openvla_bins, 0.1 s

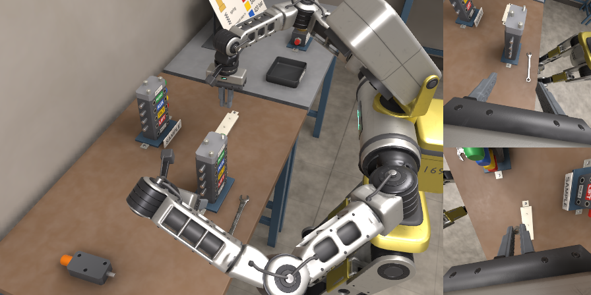R 13 -138 1328, 0 72 70, -95 -22 22, 12. L -82 115 996, 26 11 96, 92 28 -28, 79. Base. Camera 1856, 0 -72 -69

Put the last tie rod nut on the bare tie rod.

128 128 112 128 99 101 0 128 128 128 128 128 128 183 128 128 128
